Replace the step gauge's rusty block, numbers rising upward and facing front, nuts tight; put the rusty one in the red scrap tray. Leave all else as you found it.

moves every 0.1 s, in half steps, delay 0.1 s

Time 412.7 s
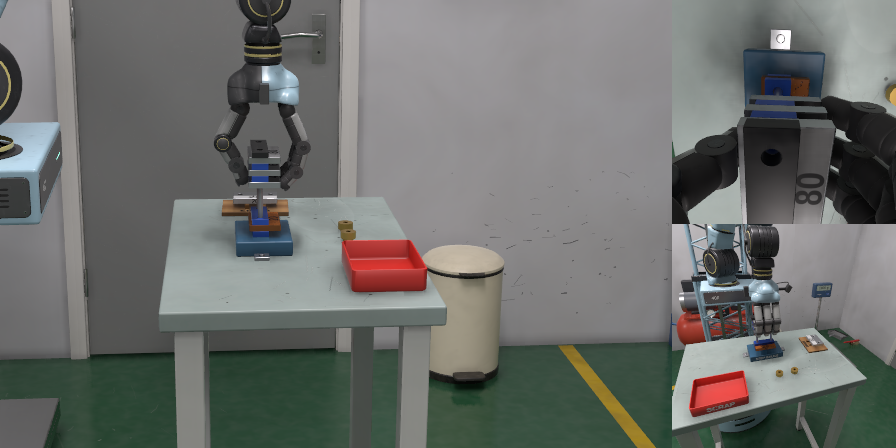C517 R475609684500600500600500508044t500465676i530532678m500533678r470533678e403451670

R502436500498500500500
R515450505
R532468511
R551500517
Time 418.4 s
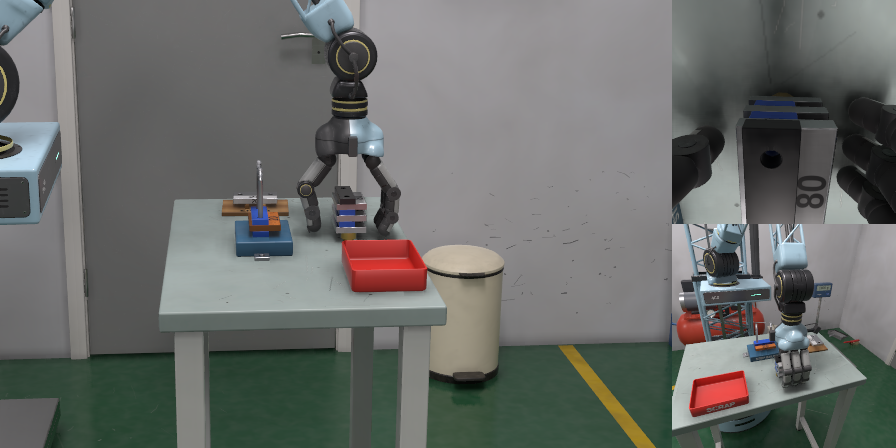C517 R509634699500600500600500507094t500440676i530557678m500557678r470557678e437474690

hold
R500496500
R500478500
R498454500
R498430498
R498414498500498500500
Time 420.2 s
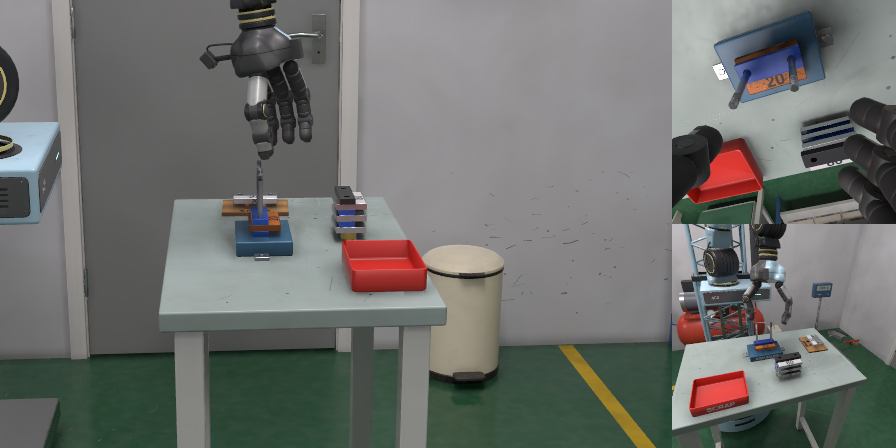C517 R478597686517599497521500598094t500440676i530557678m500558678r470558678e391446658

R479568491498464498500
R493586496500488500500
R500596500500498500500
R502592500
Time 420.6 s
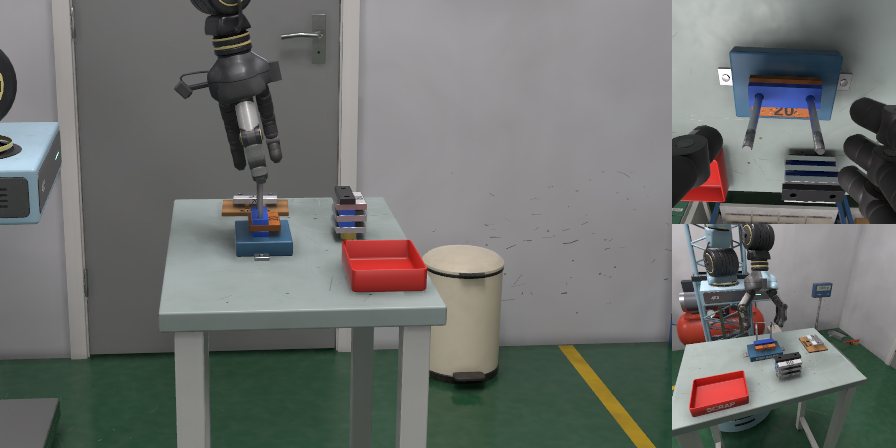C517 R472609684520598502492500600094t500440676i530557678m500558678r470558678e395447659

R498574500
R500550500
R500524500
R500508500
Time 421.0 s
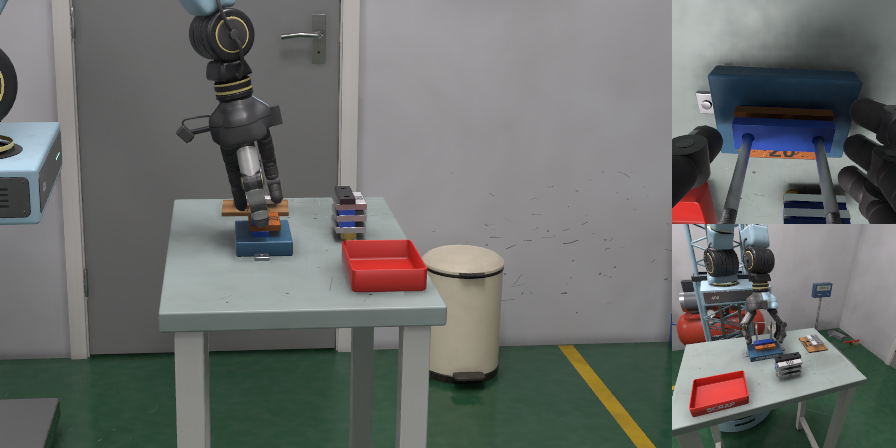C517 R472625684520598502492500600094t500440676i530557678m500558678r470558678e410453668

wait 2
Rt500504500i500497500m500497500r500498500
Rt500507500i500494500m500494500r500494500
Rt500511500i500490500m500490500r500491500
Rt500510500i500489500m500489500r500489500
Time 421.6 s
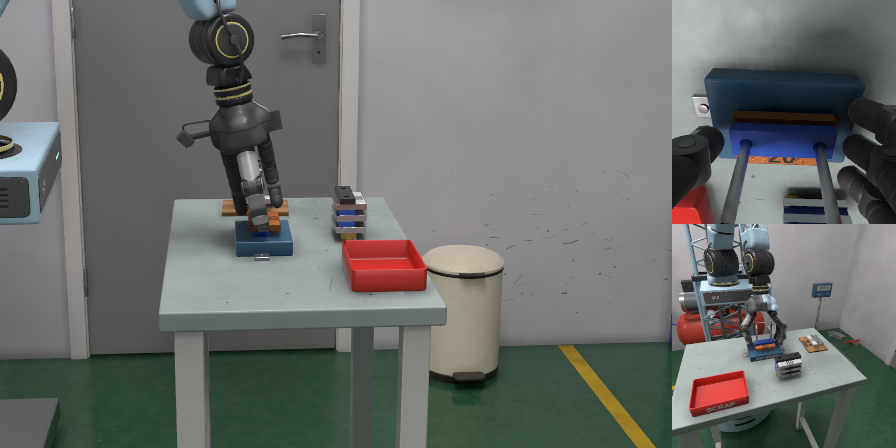C517 R472626684520598502492500600090t500443676i530555678m500556678r470556678e411453668

Rt500501500i500499500m500499500r500500499
Rt500503500i500499500m500499500r500499500
Rt500506500i500499500m500498500r500499500
hold
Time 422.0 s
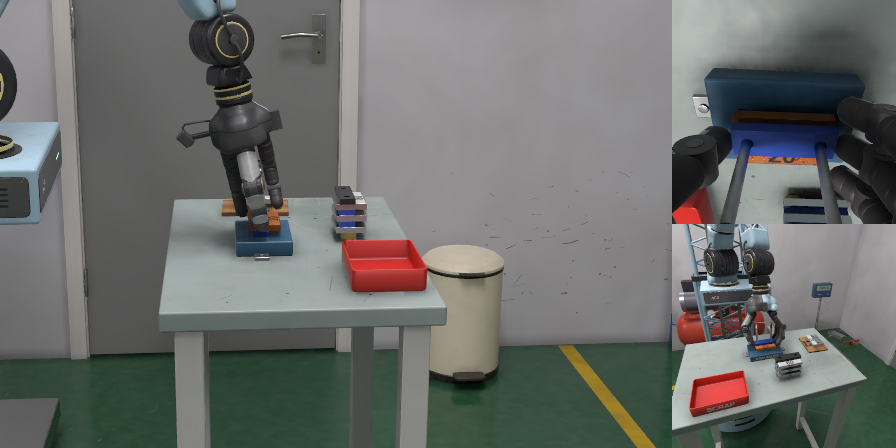C517 R472626684520598502492500600079t500448676i530549678m500550678r470550678e411453668

Rt500507499i500496499m500495499r500496499
Rt500507499m500494500
R500490502t500507499i500497500r500497500
R500470502t500507499e468486489
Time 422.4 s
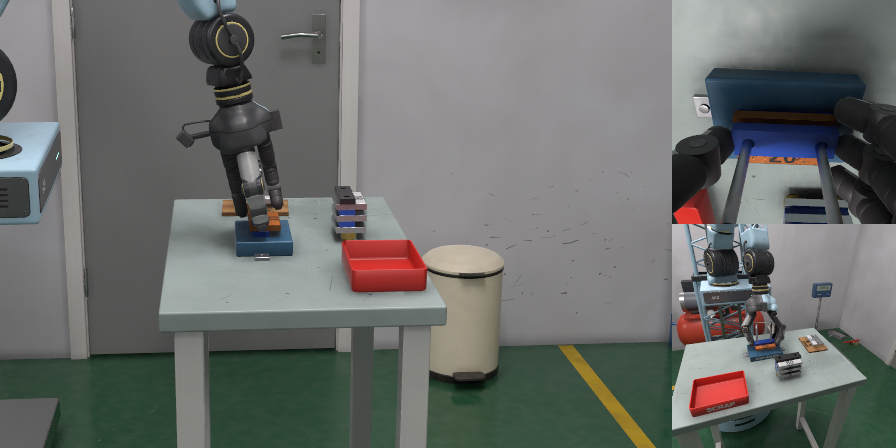C517 R472626684520598502492500600076t500450676i530545678m500549678r470546678e411453668

R500450500m500493499e449480481
R498440502
R500436502
R500436500
